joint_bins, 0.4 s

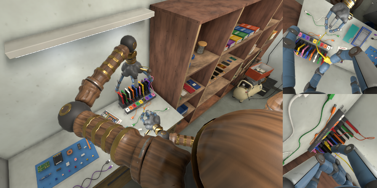R joints 8 -8 -47 89 -78 -52 86, 624 -3 111, 92 -20 -32, 31 -10 95, 0, tips 0 33 116, 17 0 179, 1 -8 151, -17 0 179. L joints 28 75 -79 98 78 -100 48, 682 44 422, -1 -4 -100, -95 31 0, 10, tips 0 15 162, 117 0 177, 0 -15 162, -119 0 176. Torso joints 642. Base. Camera 138 368 1020, 55 -38 -74, -59 -81 -3

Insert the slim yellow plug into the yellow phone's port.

127 145 123 110 132 120 143 0 128 128 128 128 128 128 128 128 128 128 128 128 128 128 128 128 128 128 128 0 128 128 128 128 128 128 128 128 128 128 128 128 128 128 128 128
